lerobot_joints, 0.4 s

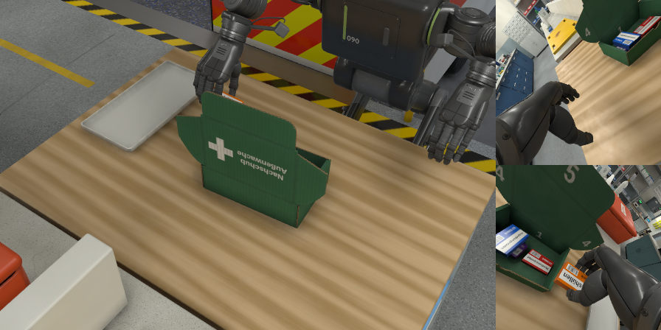R joints 121 41 -92 106 76 -82 63, 536 -145 160, 0 -4 -100, 100 4 0, 43, tips 16 16 124, 21 73 125, 4 73 126, -13 72 122, -27 69 109. L joints 106 84 -65 134 87 -87 44, 383 311 152, 0 1 -100, -100 9 0, 81, tips 14 1 124, 21 -95 125, 4 -95 125, -12 -95 122, -28 -95 107. Torso joints 191. Base. Camera 1329 466 953, -58 -40 -71, -56 83 0
{"right_j1.pos": 121.2, "right_j2.pos": 41.0, "right_j3.pos": -92.3, "right_j4.pos": 106.4, "right_j5.pos": 75.9, "right_j6.pos": -82.4, "right_j7.pos": 63.3, "right_grip.pos": 44, "right_thumb_x.pos": 16.1, "right_thumb_y.pos": 15.5, "right_thumb_z.pos": 124.4, "right_index_x.pos": 20.6, "right_index_y.pos": 73.4, "right_index_z.pos": 125.5, "right_middle_x.pos": 4.0, "right_middle_y.pos": 72.8, "right_middle_z.pos": 125.6, "right_ring_x.pos": -12.5, "right_ring_y.pos": 72.3, "right_ring_z.pos": 122.0, "right_little_x.pos": -27.2, "right_little_y.pos": 69.4, "right_little_z.pos": 109.2, "left_j1.pos": 105.7, "left_j2.pos": 84.1, "left_j3.pos": -64.9, "left_j4.pos": 133.7, "left_j5.pos": 86.5, "left_j6.pos": -86.7, "left_j7.pos": 44.2, "left_grip.pos": 84, "left_thumb_x.pos": 14.5, "left_thumb_y.pos": 1.0, "left_thumb_z.pos": 124.2, "left_index_x.pos": 20.7, "left_index_y.pos": -94.7, "left_index_z.pos": 125.5, "left_middle_x.pos": 4.0, "left_middle_y.pos": -94.6, "left_middle_z.pos": 124.9, "left_ring_x.pos": -12.3, "left_ring_y.pos": -95.0, "left_ring_z.pos": 122.0, "left_little_x.pos": -27.5, "left_little_y.pos": -94.6, "left_little_z.pos": 107.2, "t1.pos": 190.8, "forward.pos": 0.0, "left.pos": 0.0, "turn_left.pos": 0.0}

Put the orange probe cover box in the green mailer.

{"right_j1.pos": 116.0, "right_j2.pos": 27.0, "right_j3.pos": -93.5, "right_j4.pos": 95.1, "right_j5.pos": 72.0, "right_j6.pos": -77.2, "right_j7.pos": 66.8, "right_grip.pos": 29, "right_thumb_x.pos": 15.1, "right_thumb_y.pos": 29.5, "right_thumb_z.pos": 122.4, "right_index_x.pos": 21.2, "right_index_y.pos": 66.2, "right_index_z.pos": 124.3, "right_middle_x.pos": 4.2, "right_middle_y.pos": 68.0, "right_middle_z.pos": 124.4, "right_ring_x.pos": -12.0, "right_ring_y.pos": 70.0, "right_ring_z.pos": 121.1, "right_little_x.pos": -27.2, "right_little_y.pos": 70.0, "right_little_z.pos": 109.2, "left_j1.pos": 105.5, "left_j2.pos": 84.2, "left_j3.pos": -65.0, "left_j4.pos": 133.8, "left_j5.pos": 86.4, "left_j6.pos": -86.5, "left_j7.pos": 44.2, "left_grip.pos": 84, "left_thumb_x.pos": 14.5, "left_thumb_y.pos": 0.9, "left_thumb_z.pos": 124.2, "left_index_x.pos": 20.6, "left_index_y.pos": -94.1, "left_index_z.pos": 125.2, "left_middle_x.pos": 4.0, "left_middle_y.pos": -94.6, "left_middle_z.pos": 124.8, "left_ring_x.pos": -12.3, "left_ring_y.pos": -95.2, "left_ring_z.pos": 122.0, "left_little_x.pos": -27.1, "left_little_y.pos": -95.8, "left_little_z.pos": 106.8, "t1.pos": 191.9, "forward.pos": 0.0, "left.pos": 0.0, "turn_left.pos": 0.0}
